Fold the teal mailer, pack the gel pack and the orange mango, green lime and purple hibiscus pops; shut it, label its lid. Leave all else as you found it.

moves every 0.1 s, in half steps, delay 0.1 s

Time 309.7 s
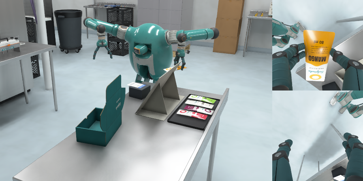C522 R431658831504599488597499524126t500427646i512572646m488572647e393595904 L588665791500600500539500408055t500537645i512464646m488464646e656603822

B503487510
B502490508
B502492506
B502494505
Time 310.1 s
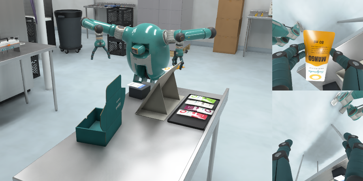C522 R427658829505599488596499527126t500427646i512572646m488572647e387595900 L585665794500600500542500409055t500537645i512464646m488464646e652603827

B501496503
hold
hold
hold
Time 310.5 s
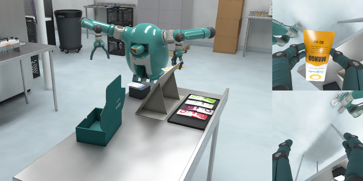C522 R426658829505599488596499528126t500427646i512572646m488572647e385595899 L584665795500600500543500410055t500537645i512464646m488464646e651603829

hold
hold
hold
hold
hold
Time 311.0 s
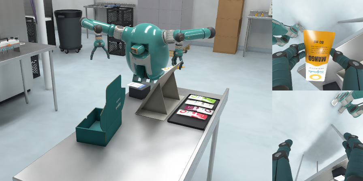C522 R427658829505599488596499528126t500427646i512572646m488572647e385595899 L584665795500600500543500409055t500537645i512464646m488464646e651603829

hold
L498500499
hold
L496502499
L494504500500502500500e497508490
L492504499e500512489
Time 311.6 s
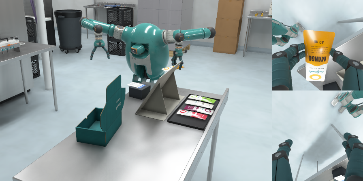C522 R427658829505599488596499528126t500427646i512572646m488572647e385595899 L584665795500600500543500410055t500537645i512464646m488464646e650603828

L490504498500502500500e497508486
L488506498502502501500e495506483
L488508498502504501500e495506483
L486506497e495504483
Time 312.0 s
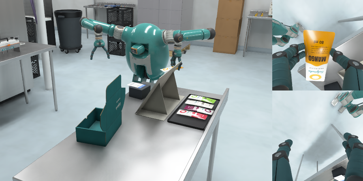C522 R427658829505599488596499528126t500427646i512572646m488572647e385595899 L582666794500600501541501409055t500537645i512464646m488464646e649604825

L486506497499504502500e493506485
L486506497e492510482
L484504496500504500500e493510478
L482506496500504500500e491504478
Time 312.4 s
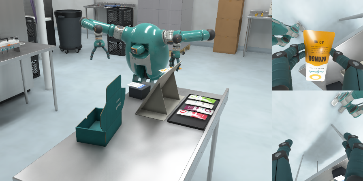C522 R427658829505599488596499528126t500427646i512572646m488572647e385595899 L579668794499600501539501408055t500537645i512464646m488464646e648606821

L482508496502504501500e489504477
L481506495502506501500e491500478
L481504495499506502500e485498477
L481506495500506500500e487498476
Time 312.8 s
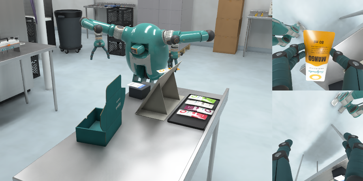C522 R427658829505599488596499528126t500427646i512572646m488572647e385595899 L575669793499600502535502406055t500537645i512464646m488464646e646606816

L479504494500506500500e487492476
L479504494501506503500e484488479
L481504495501506503500e483486481
L483502494502506501500e482486479
